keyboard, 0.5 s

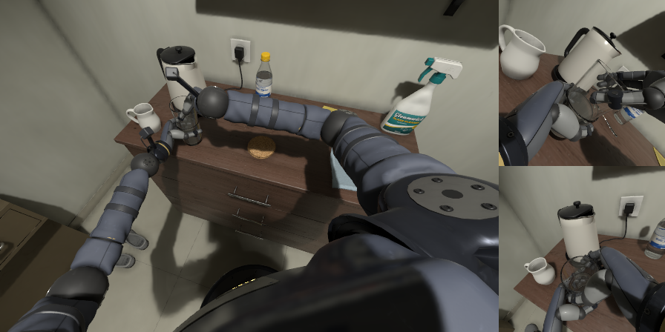R -211 419 502, -69 71 12, 16 -1 99, 70, tips 15 6 125, 20 94 127, 4 90 125, -13 92 122, -28 93 108. L -195 494 512, 82 23 53, 54 2 -84, 67, tips 15 -14 123, 22 -108 123, 4 -83 127, -12 -87 122, -29 -93 108. Camera 557, 0 83 56, 100 0 0

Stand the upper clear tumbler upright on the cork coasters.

R> a2 r6 s5 i5 l2 x16 ring 0 -1 0 L> f2 k3 x15 thumb 2 0 0
